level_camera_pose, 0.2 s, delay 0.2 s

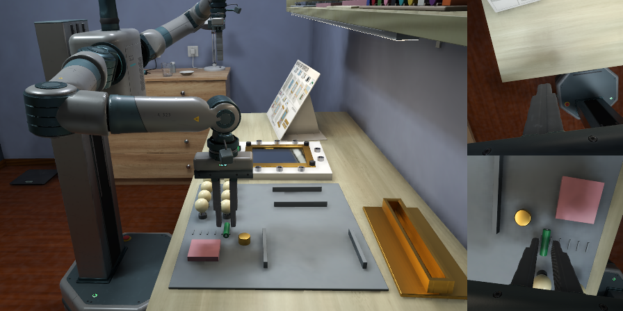R -31 472 805, 0 100 0, -100 0 5, 22. L -65 210 1750, 0 100 0, -5 0 -100, 0. Base. Camera 512, -1 36 93, 100 3 0
R492618451500600500400500505022 L484552687500600500495500400000 B500500500

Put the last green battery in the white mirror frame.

R492622451500600500400500504022
